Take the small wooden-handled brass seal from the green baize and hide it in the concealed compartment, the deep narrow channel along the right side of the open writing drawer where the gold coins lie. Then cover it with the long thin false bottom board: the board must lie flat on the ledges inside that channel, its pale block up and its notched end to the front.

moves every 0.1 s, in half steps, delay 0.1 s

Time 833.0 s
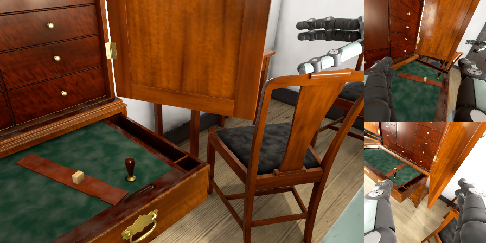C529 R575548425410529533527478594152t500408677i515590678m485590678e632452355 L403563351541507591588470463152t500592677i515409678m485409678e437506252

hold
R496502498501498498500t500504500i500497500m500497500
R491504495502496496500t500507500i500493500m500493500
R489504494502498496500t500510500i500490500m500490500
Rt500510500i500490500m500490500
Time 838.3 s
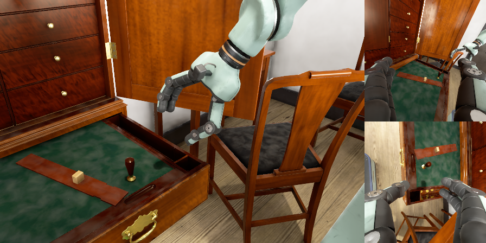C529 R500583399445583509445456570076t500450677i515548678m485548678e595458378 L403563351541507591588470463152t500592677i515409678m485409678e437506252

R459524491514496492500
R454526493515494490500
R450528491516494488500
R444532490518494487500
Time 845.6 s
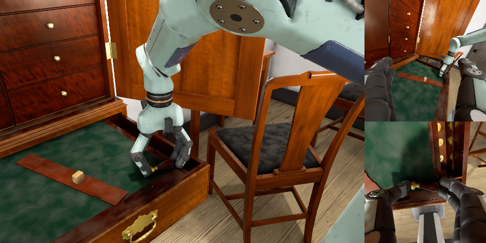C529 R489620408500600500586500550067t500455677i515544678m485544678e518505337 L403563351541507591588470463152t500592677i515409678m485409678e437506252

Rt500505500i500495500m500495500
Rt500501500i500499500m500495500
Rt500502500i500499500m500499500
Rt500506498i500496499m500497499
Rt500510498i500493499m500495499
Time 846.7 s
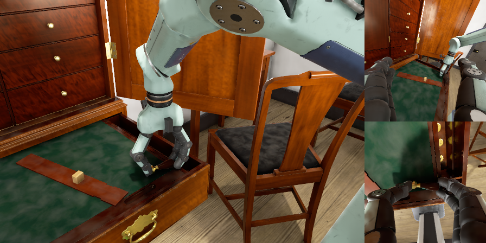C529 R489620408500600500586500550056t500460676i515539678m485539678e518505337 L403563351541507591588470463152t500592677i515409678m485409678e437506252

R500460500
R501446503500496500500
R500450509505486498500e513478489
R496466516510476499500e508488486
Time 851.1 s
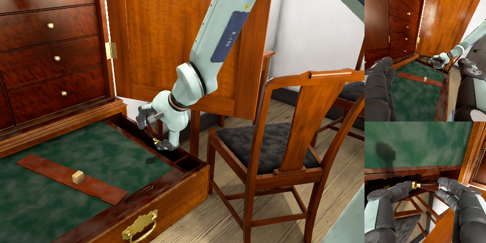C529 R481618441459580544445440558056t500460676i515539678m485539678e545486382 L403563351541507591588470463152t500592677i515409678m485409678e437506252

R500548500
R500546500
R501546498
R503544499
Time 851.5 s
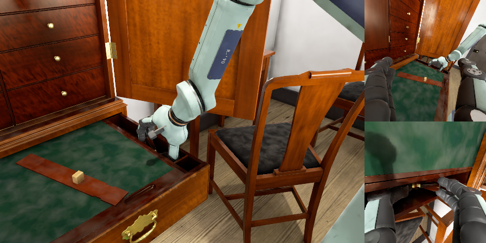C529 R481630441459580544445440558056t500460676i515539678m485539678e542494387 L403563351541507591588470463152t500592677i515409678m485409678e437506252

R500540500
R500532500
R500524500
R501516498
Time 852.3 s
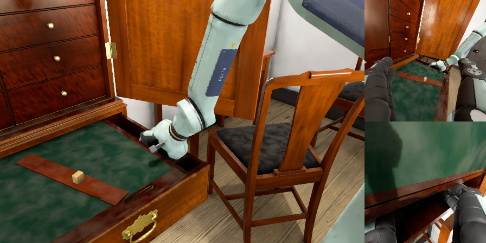C529 R481640441458580544445440558057t500460676i515539678m485539678e539502392 L403563351541507591588470463152t500592677i515409678m485409678e437506252

hold
Rt500504499i500496499m500496499
Rt500499500i500499500m500499500
Ri500501500m500501500
hold
Rt500499500i500502500m500502500
Rm500502500
Rt500495500i500506500m500506500
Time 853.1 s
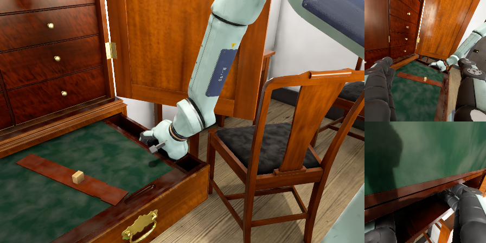C529 R481640441459580544445440558060t500458677i515541678m485540678e539502392 L403563351541507591588470463152t500592677i515409678m485409678e437506252

Rt500493500i500510500m500510500
Ri500511500m500511500
Ri500509500m500509500
hold
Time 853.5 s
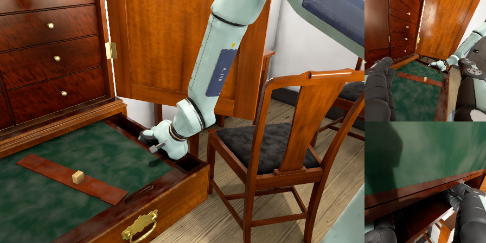C529 R481640441459580544445440558075t500451677i515549678m485549678e539502392 L403563351541507591588470463152t500592677i515409678m485409678e437506252

hold
Rm500501500
Ri500500499
Rm500499500
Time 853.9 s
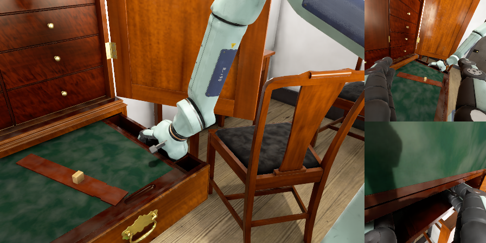C529 R481640441459580544445440558079t500451677i515552678m485552678e539502392 L403563351541507591588470463152t500592677i515409678m485409678e437506252

Ri500499500
Ri500499500m500498500
Ri500499500m500498500
R501492498i500498500m500497500
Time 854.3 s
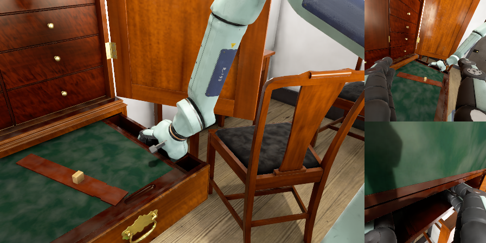C529 R481640441459580544445440558078t500451677i515551678m485551678e539502392 L403563351541507591588470463152t500592677i515409678m485409678e437506252

R501484498
R500468500
R500456500i500499500
R500442500
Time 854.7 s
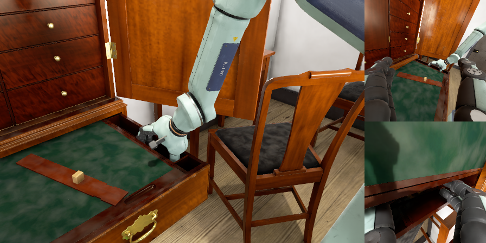C529 R481635441458580544445440558076t500451677i515549678m485548678e540499391 L403563351541507591588470463152t500592677i515409678m485409678e437506252

R500432500
R500428500
R501428503
R507428513498500499500
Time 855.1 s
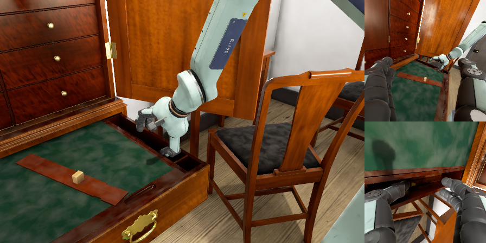C529 R481620441458580544445440558075t500451677i515549678m485548678e544489385 L403563351541507591588470463152t500592677i515409678m485409678e437506252

R513432526497500496500
R517440532
R517452532497500496500
R514462528
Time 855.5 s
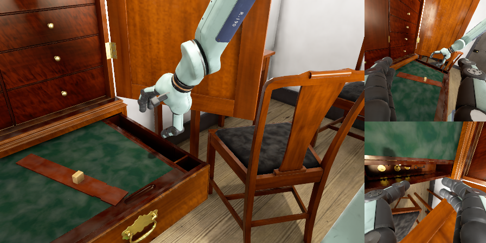C529 R484606446460581542444441558075t500451677i515549678m485548678e550480381 L403563351541507591588470463152t500592677i515409678m485409678e437506252

R511472522498500499500
R507480515
R506488510
R502494505
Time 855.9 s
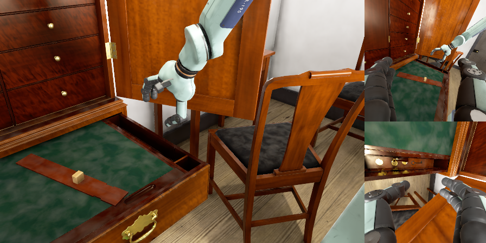C529 R486601451460582541443443559075t500451677i515549678m485548678e555477381 L403563351541507591588470463152t500592677i515409678m485409678e437506252

hold
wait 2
Rt500507500i500506500m500506500
hold
Rt500510499
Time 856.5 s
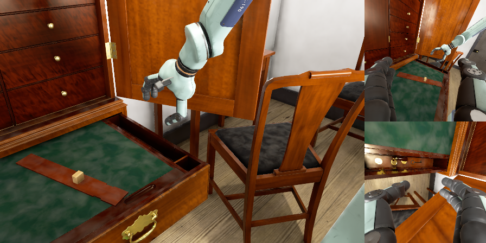C529 R486600451460582542443443559075t500452677i515550678m485549678e555476381 L403563351541507591588470463152t500592677i515409678m485409678e437506252

Rt500510499
Rt500509499
Rt500508499
Rt500508499
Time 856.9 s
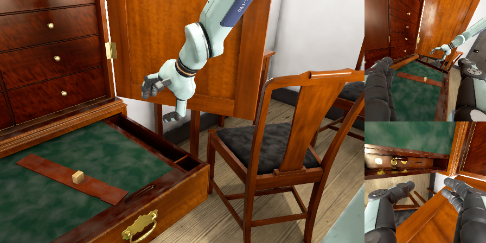C529 R486600451460582542443443559067t500464676i515554678m485554678e555476381 L403563351541507591588470463152t500592677i515409678m485409678e437506252

Rt500507499
Rt500507499
Rt500506499
Rt500506499
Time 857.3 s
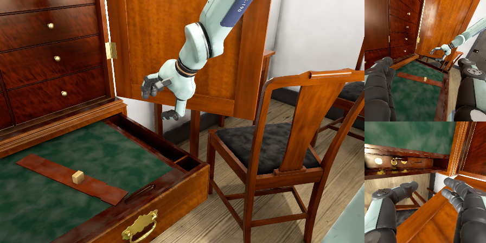C529 R486600451460582541443443559059t500473675i515554678m485554678e555476381 L403563351541507591588470463152t500592677i515409678m485409678e437506252

Rt500506499
Rt500506499
R495500493500498500500t500506499
R489502483498496499500t500506499
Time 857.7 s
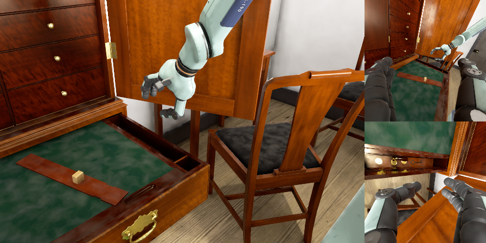C529 R486600451460582542443443559052t500479674i515554678m485554678e555476381 L403563351541507591588470463152t500592677i515409678m485409678e437506252

R478504465499494497500t500506499
R469504449499492497500t500506499
R459506430497490496500t500506499
R451510419497488496500t500506499
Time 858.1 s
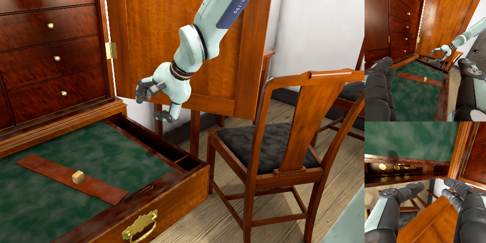C529 R483601445460583540441444557045t500487672i515554678m485554678e552476377 L403563351541507591588470463152t500592677i515409678m485409678e437506252

R447510414497486496500t500506499
R446510411497486496500t500506498
R446510411497486496500t500506498
R449512410497486496500t500506498
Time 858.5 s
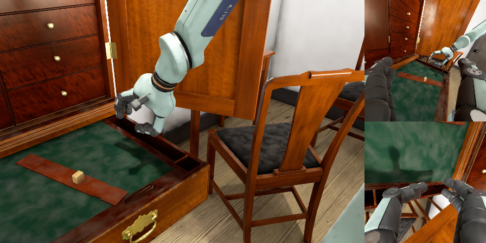C529 R472603428459584534434446553038t500494671i515554678m485554678e545477366 L403563351541507591588470463152t500592677i515409678m485409678e437506252

R449512410496488498500t500506498
R450512413496488498500t500506498
R455512420497488496500
R461510429497490496500
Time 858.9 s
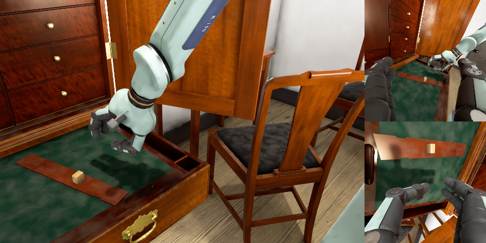C529 R459606406458586528427449546029t500502668i515554678m485554678e538479355 L403563351541507591588470463152t500592677i515409678m485409678e437506252

R468510442496492498500
R475508454498494499500
R483506468498496499500
R487502477500496500500
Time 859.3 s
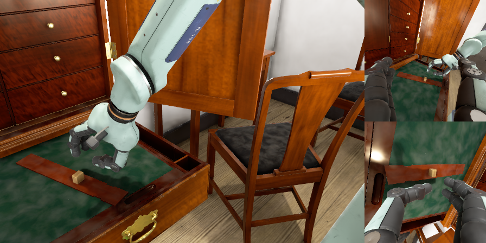C529 R452608392458587524423452542027t500505667i515554678m485554678e534482347 L403563351541507591588470463152t500592677i515409678m485409678e437506252

R492502486
R497502494
hold
hold
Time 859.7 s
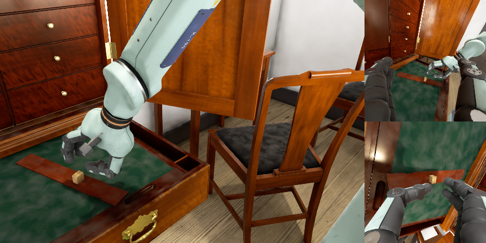C529 R450609389458588523423452541027t500505667i515554678m485554678e533483345 L403563351541507591588470463152t500592677i515409678m485409678e437506252

R496506503
R491514504
R485524507
R481530510
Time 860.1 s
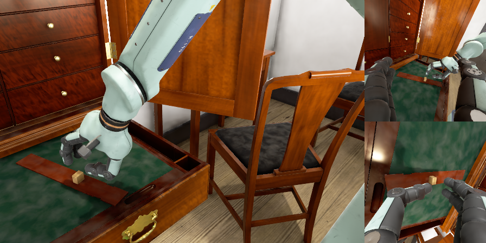C529 R449611389458588523423452541027t500505667i515554678m485554678e532484345 L403563351541507591588470463152t500592677i515409678m485409678e437506252

R481534510
R482532508
R485528506
R490524506499500502500
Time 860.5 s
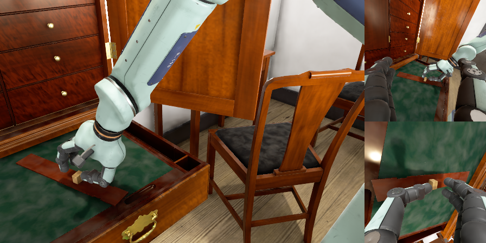C529 R444618391458588523423452541027t500505667i515554678m485554678e527491347 L403563351541507591588470463152t500592677i515409678m485409678e437506252

R493518505
R493512505
R495506502
hold
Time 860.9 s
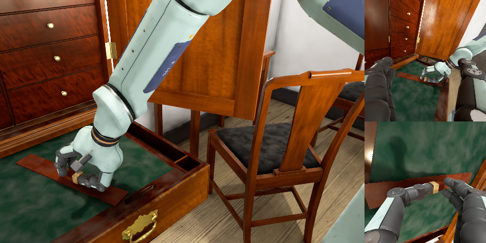C529 R443622392457587523423452541027t500505667i515554678m485554678e525494350 L403563351541507591588470463152t500592677i515409678m485409678e437506252

hold
R504502502
R506502501
R502502501
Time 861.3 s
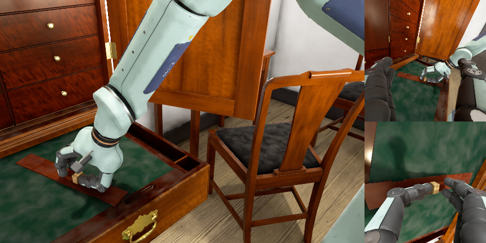C529 R443622393457587523423451541027t500505667i515554678m485554678e525495350 L403563351541507591588470463152t500592677i515409678m485409678e437506252

hold
R496500503t500499501
R499500502t500498502
Rt500498502
